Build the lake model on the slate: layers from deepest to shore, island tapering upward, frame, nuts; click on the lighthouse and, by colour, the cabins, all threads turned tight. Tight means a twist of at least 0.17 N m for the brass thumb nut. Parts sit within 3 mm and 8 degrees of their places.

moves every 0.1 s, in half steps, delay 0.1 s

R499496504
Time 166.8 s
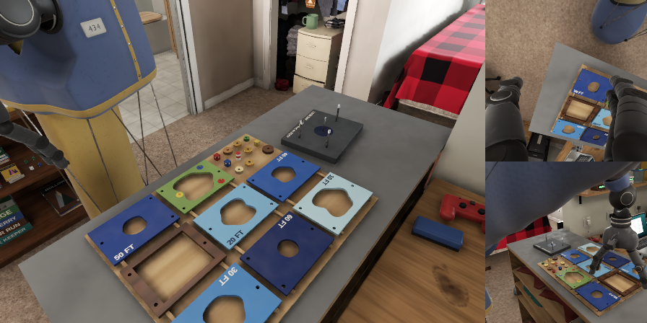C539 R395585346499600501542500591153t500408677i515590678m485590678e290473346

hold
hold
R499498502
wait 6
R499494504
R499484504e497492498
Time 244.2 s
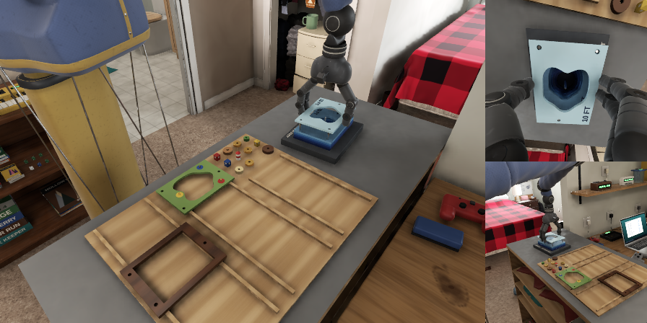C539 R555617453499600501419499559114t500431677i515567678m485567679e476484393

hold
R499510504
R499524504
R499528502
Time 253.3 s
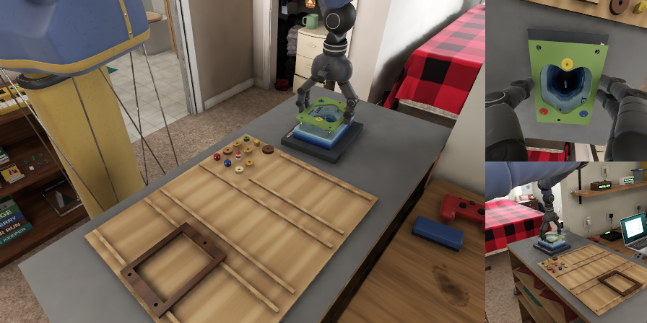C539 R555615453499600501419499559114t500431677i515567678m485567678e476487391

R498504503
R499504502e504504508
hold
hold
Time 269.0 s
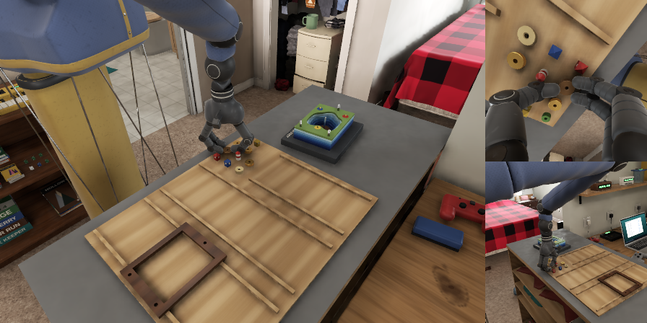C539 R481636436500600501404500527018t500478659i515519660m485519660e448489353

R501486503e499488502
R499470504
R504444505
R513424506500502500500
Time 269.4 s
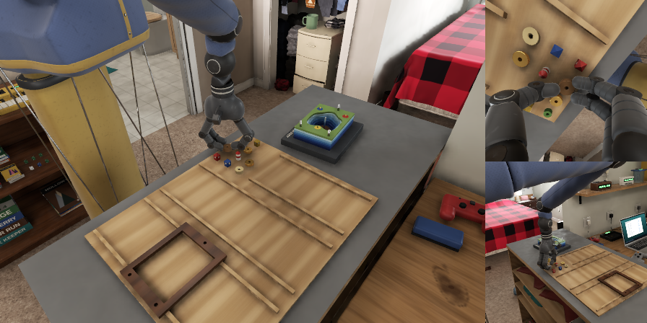C539 R482632436500600501404500527018t500478659i515519660m485519660e448486354

R536416511500506500500e496444509
R562424519499510502500e514448526
R592450527499512502500e533470541
R611476532500514500500
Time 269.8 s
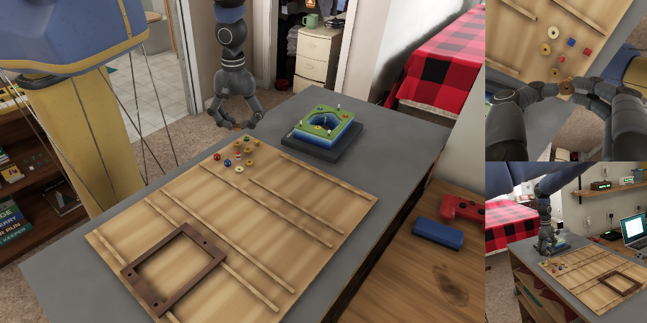C539 R492615439500600500405500532018t500478659i515519660m485519660e448474356

R620490533500516500500
R621496534498516499500
R621496534498516499500e558516569
R618496532499516497500e553516568
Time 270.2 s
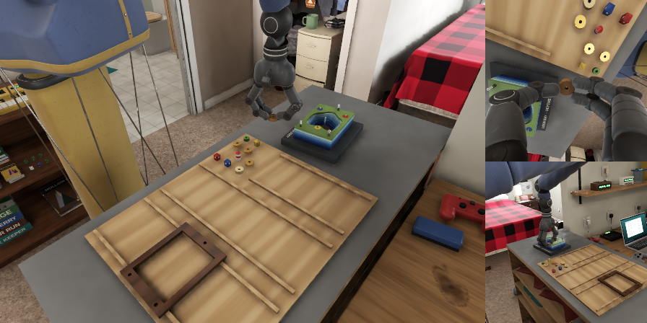C539 R519614446499600500410499543018t500478659i515519660m485519660e459475369

R618498535499516497500e552522570
R618500535499516497500e554528578
R609504531499516497500e547528574
R592510524499514497500
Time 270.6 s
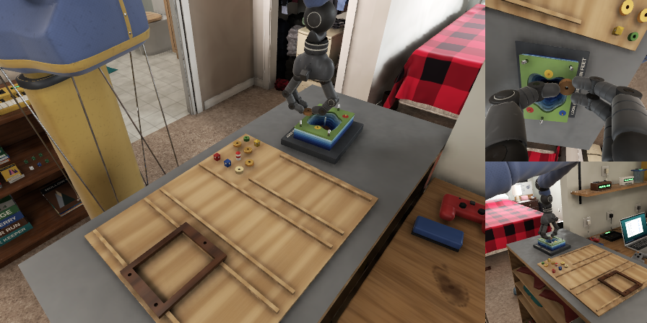C539 R546614453499600500416499554018t500478659i515519660m485519660e471479386

R558518517
R528520509499504497500
R508512503
R499504502
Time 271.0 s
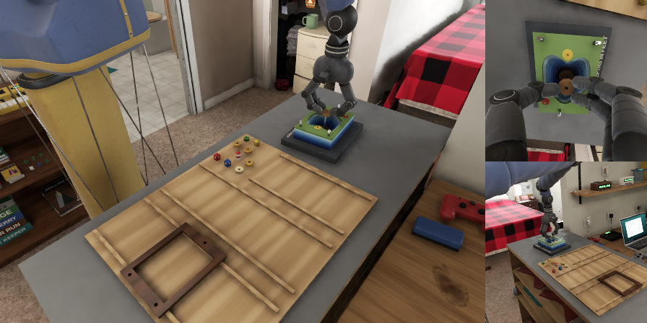C539 R557618455499600501419499559018t500478659i515519660m485519660e478484396

hold
hold
hold
R498502503
R498504503
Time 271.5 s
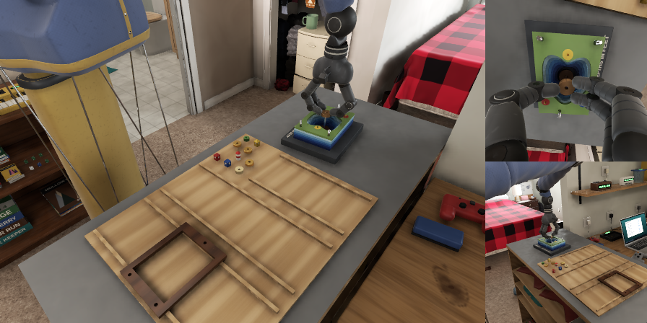C539 R557618455500600500419499559018t500478659i515519660m485519660e478485396

R498504503
R499504502
R499504502
R499504502
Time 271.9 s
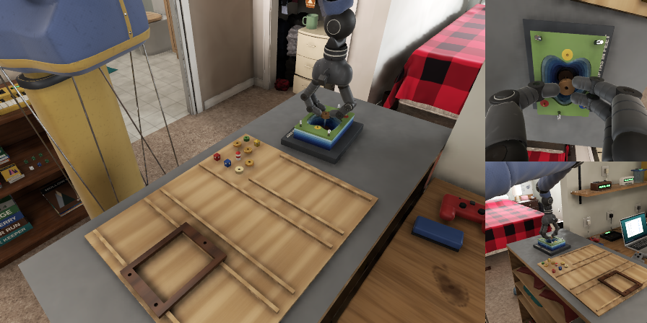C539 R557620455500600500419499559018t500478659i515519660m485519660e478486396

R498502503
R498502503
R498502503
hold
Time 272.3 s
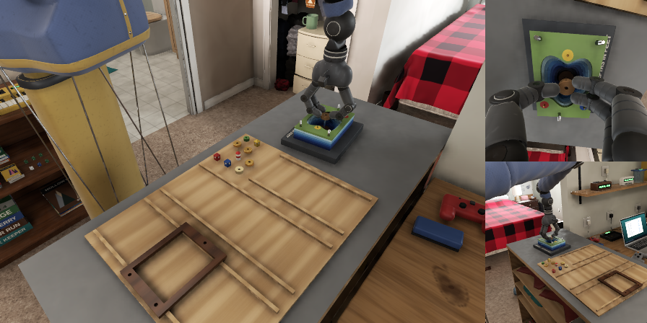C539 R557620455500600500419500559018t500478659i515519660m485519660e478486396

hold
hold
R498504503
R498512503
R498516503
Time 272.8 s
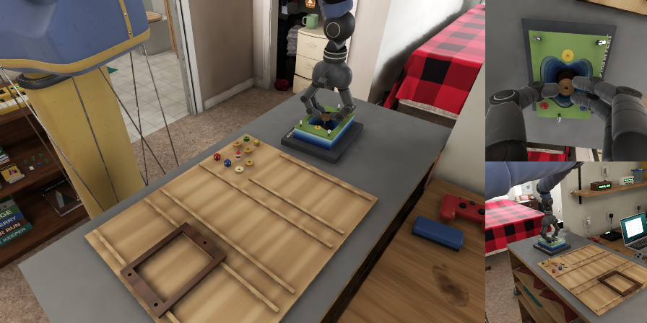C539 R557621455500600500419500559018t500478659i515519660m485519660e478487396

R498514503t500504498i500497499m500496498
R498508503t500501500i500499500m500499500
Rt500499500i500501500m500501500
Rt500498500i500503500m500503500
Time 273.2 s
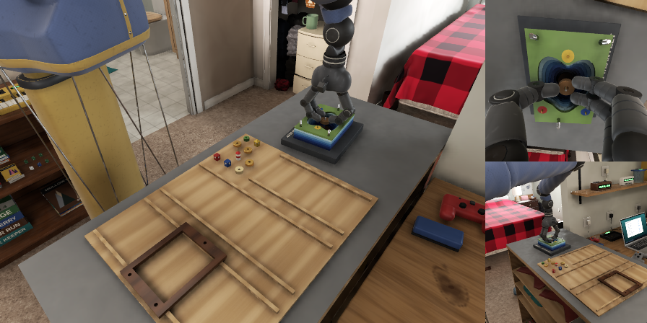C539 R557624455500600500419500559018t500478659i515518660m485518660e478489397

Rt500497500i500504500m500504500
Rt500498500m500504500
Rm500502500
hold
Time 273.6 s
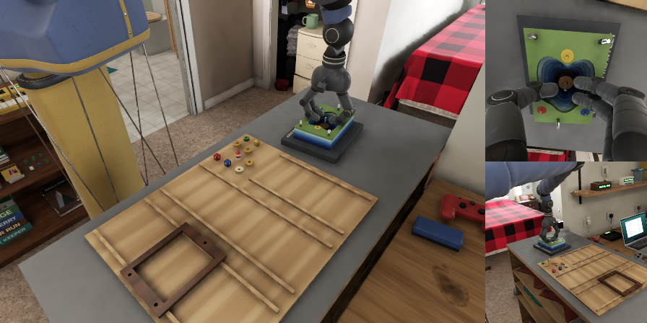C539 R557624456500600500419500559025t500475659i515522660m485522660e479489397

Rt500501500
R499498502
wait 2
R499484502
R499470502
R491454499498498499500
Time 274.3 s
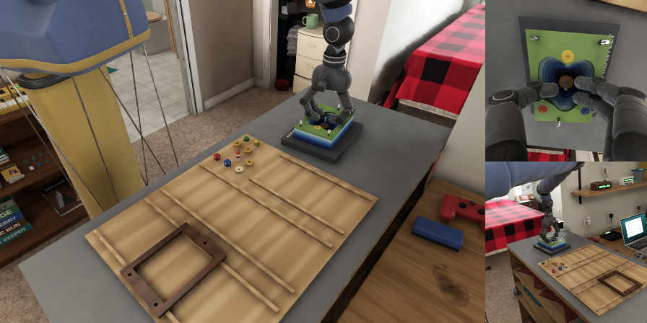C539 R557622455500600500419500559024t500476659i515522660m485523660e478489396

R481446492500494500500
R460456476500488500500e477462466
R437480461500480500500e467468448
R419492449500476500500
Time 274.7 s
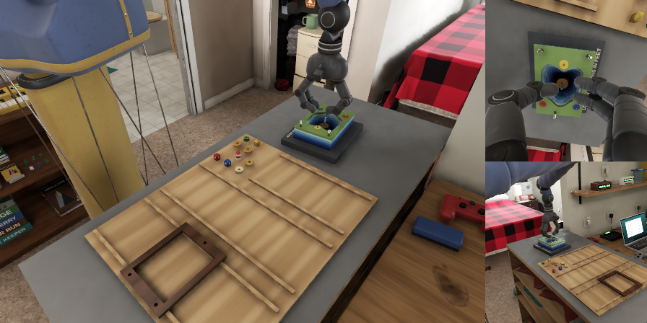C539 R549614450501600500414501551024t500476659i515522660m485523660e472479387

R406496439499472502500
R403500436499470502500
R402498438501470503500e441480426
R401498440501470503500e437478428
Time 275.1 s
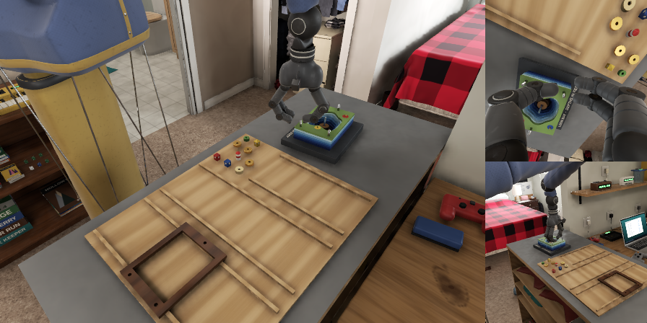C539 R530614437501600500406501534024t500476659i515522660m485523660e463475374

R402498438499470502500e435478431
R400498437499470502500e431482431
R403500436500472500500e426490430
R407512441499472502500e434496440
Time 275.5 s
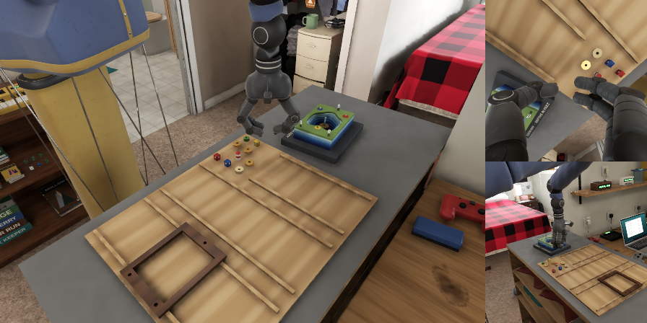C539 R508613423501600500401501511024t500476659i515522660m485523660e448469358

R417526448499474502500e436528437
R439548462499482502500e452566442
R460562476501490503500e471588457
R481552490499494502500e480578468
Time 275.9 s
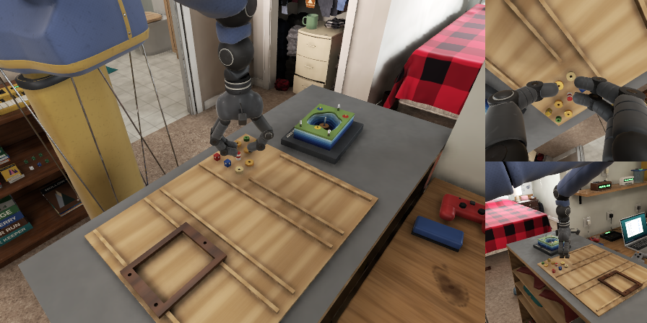C539 R491624412500600500400500494024t500476659i515522660m485523660e433479342

R494532498e493550486
R496514502
hold
hold
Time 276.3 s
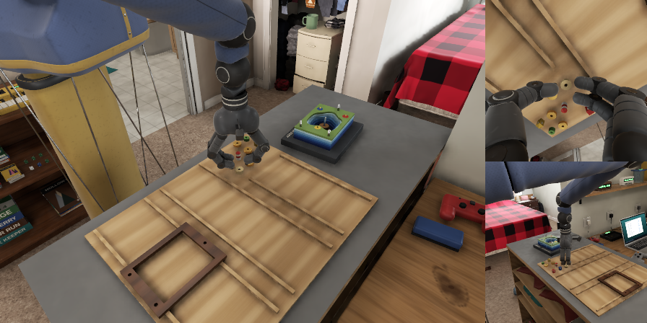C539 R490629412500600500400500493024t500476659i515522660m485523660e432486341

hold
R501508503
R501520503
R499526502
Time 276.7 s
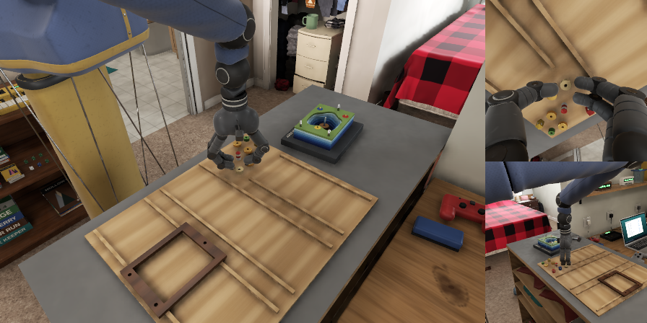C539 R491631412500600500400500493024t500476659i515522660m485523660e432487341

R499526502
R498520503
R498514503t500504500i500496500m500495500
R498506503t500505500i500495500
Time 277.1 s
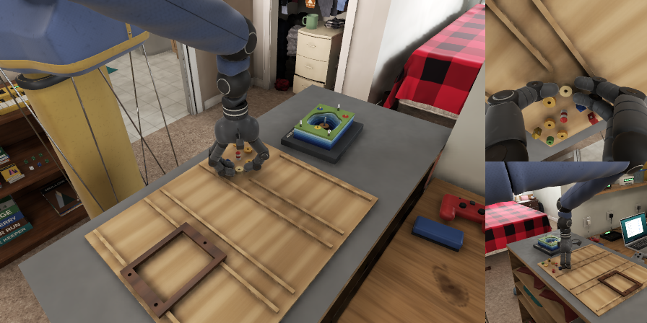C539 R491635412500600500400500493024t500476659i515522660m485523660e433490341

Rt500505500i500495500m500494500
Rt500504500i500495500m500494500
Rt500498499i500495500m500499499
Rt500498499i500495500
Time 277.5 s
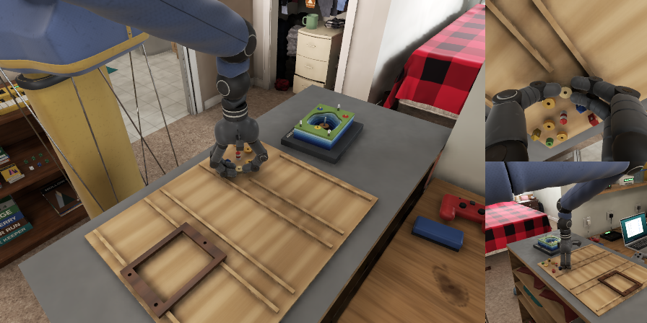C539 R490636412500600500400500493014t500480659i515515660m485518661e433491341

Ri500495500
R501498503i500495500
Ri500495500
Rt500502500i500500499m500499500
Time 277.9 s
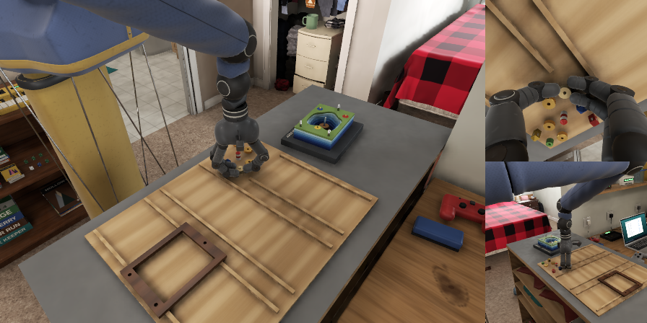C539 R491636412500600500400500493013t500479659i515510660m485517660e433491341

Rt500505499i500499499m500497500
Rt500506500i500498500m500495500
Rt500502499i500499500m500499499
Rt500503498i500498499m500497498
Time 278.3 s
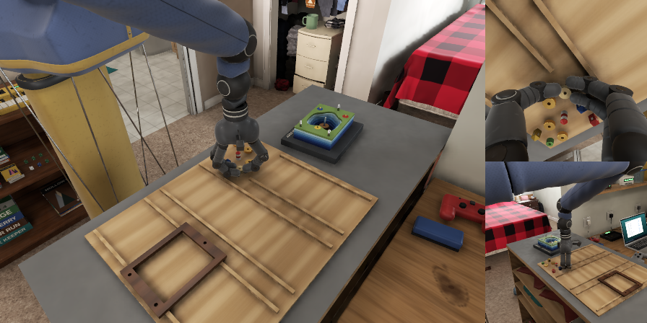C539 R491636412500600500400500493010t500481659i515508660m485518661e434491341

Rt500504497i500498499m500495497
hold
Rt500505497i500497499m500493497
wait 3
R499496502
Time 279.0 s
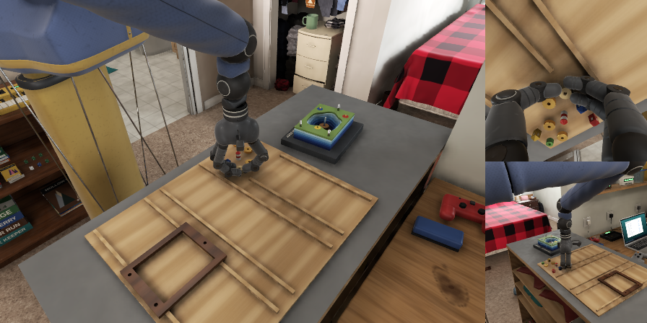C539 R491636412500600500400500493008t500481659i515504658m485518661e433491341

R499486502
R499470504
R503444507500502500500
R512422510500504500500e495452504
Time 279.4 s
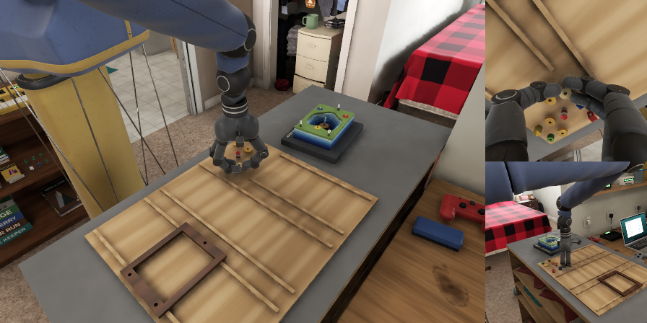C539 R491630412500600500400500494008t500481659i515504658m485518661e432487341

R532416524500510500500e512448518
R555422541499516502500
R579448554501524503500
R596476565502530501500
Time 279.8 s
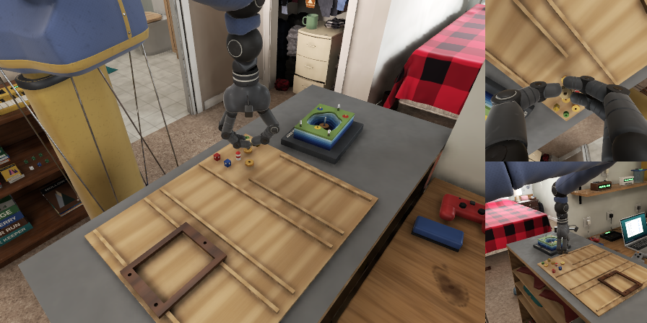C539 R500615418500600500400500503008t500481659i515504658m485518661e436479345

R603492570500532500500e582516573
R603496570498532499500e579514576
R603496570498532499500e575520578
R603496572501532498500e572526580
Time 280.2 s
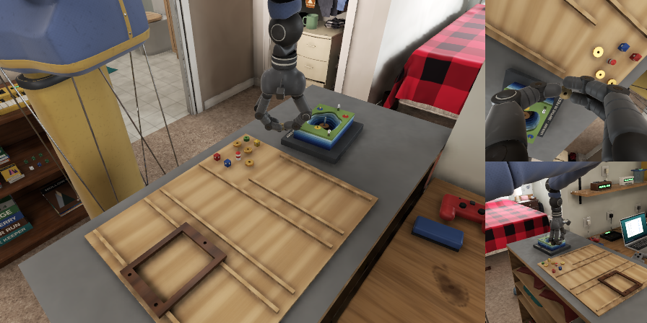C539 R523614432499600500404499527008t500481659i515504658m485518661e453480360

R603496572501532498500e570528587
R601498569499532497500e564526588
R594504564499530497500
R578510553499524497500
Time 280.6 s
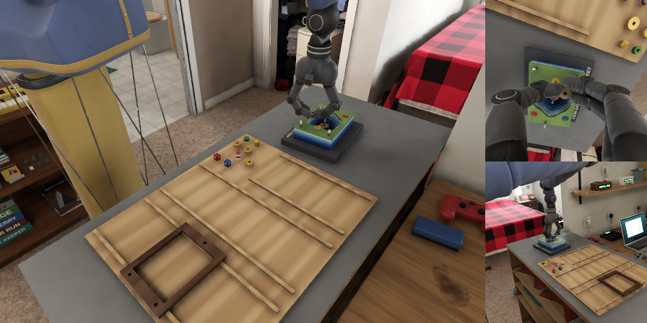C539 R546614448499600501413499550008t500481659i515504658m485518661e469485380

R552516534499516497500
R522520517
R506512506499502497500
R501502503
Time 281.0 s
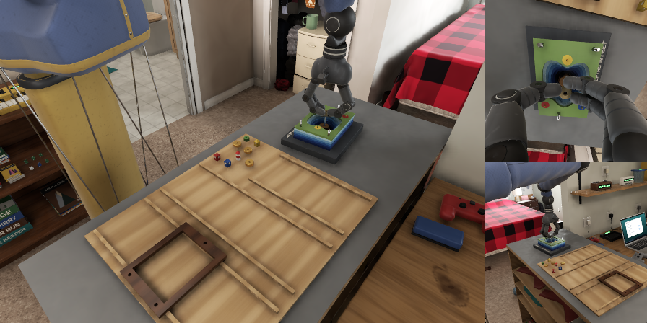C539 R556618454499600500419499559008t500481659i515504658m485518661e476491391

hold
hold
R496500502t500505499m500492496
R494502501
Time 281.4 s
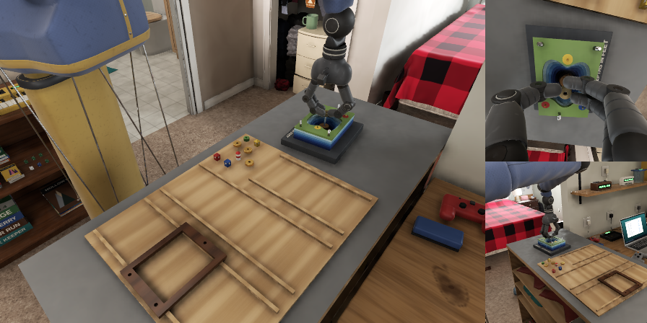C539 R556618454500600500419500559008t500481659i515504658m485518661e476491391

R494504498
R496504499
R499504502
R499504504
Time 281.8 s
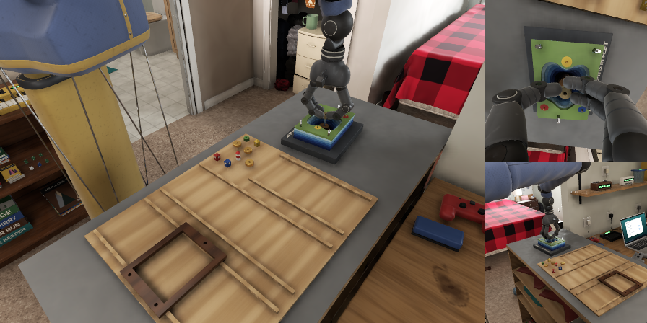C539 R555619453500600500419500559007t500481660i515504658m485518661e476492390

R498504503
R499504502
R499504502
hold
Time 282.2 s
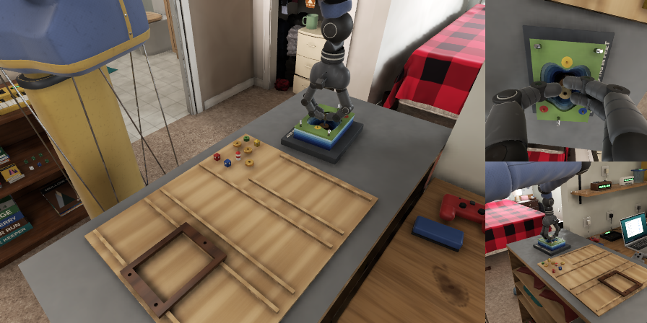C539 R555621453500600500419500559007t500481660i515504658m485518661e476493391

hold
hold
R498504503
R498510503
R499514502
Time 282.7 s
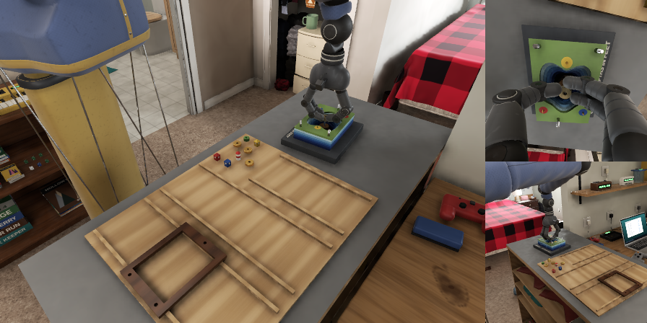C539 R555622453500600500419500559008t500481660i515504658m485518661e476494391

R499512502t500504497m500495497
R498506503t500501499m500498499
R498500503t500499500i500501500m500501500
Rt500497500i500503500m500502500
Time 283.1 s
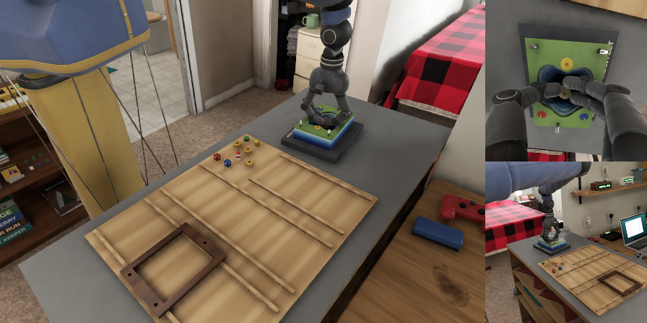C539 R555624453500600500419500559008t500481660i515504658m485518661e476496391

Rt500496500i500504500m500504500
Rt500492500i500517501m500510500
Rt500495499i500517502m500506500
Rm500502500
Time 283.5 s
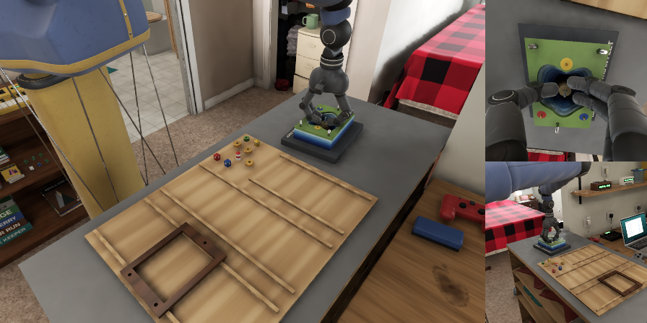C539 R555624453500600500419500559022t500475660i515515659m485524661e476496391

Rt500500499
hold
Ri500501500
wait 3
R499484502
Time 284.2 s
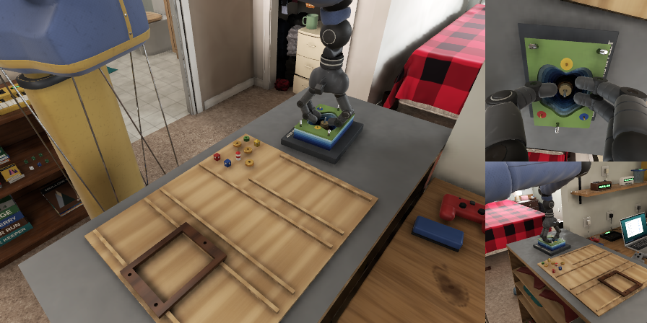C539 R555624453500600500419500559028t500474659i515524660m485525660e476496391

R498468503t500504500i500497500m500496500
R489452502t500502499i500499499m500498499
R472444503500496500500t500503500i500497500m500497500
R441460502500490500500t500501500i500499500m500499500e479466467
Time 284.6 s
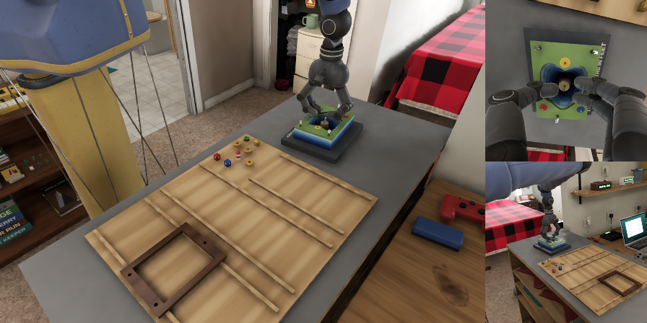C539 R553617453500600500419500558023t500476658i515522660m485522660e475492389

R412482502499488502500t500502499i500498499m500498499
R391494502499484502500t500499500i500499500m500499500
R384498503502482501500t500501499i500498499m500498499
R376498503502482501500t500500501i500500501m500499500
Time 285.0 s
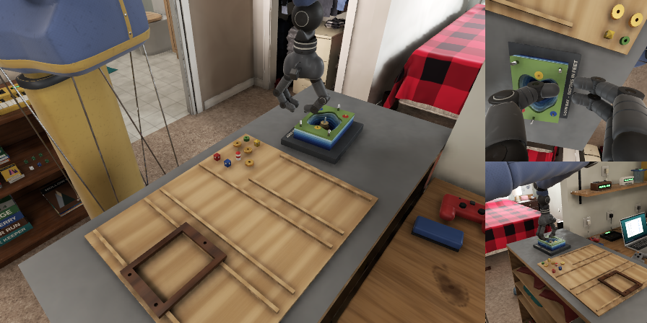C539 R533613453501600500413501549021t500477658i515520659m485521660e469486380

R374500503499482502500m500500501e464492450
R378510504499482502500m500501501e468498458
R390524504501482503500e474512466
R417548503499486504500
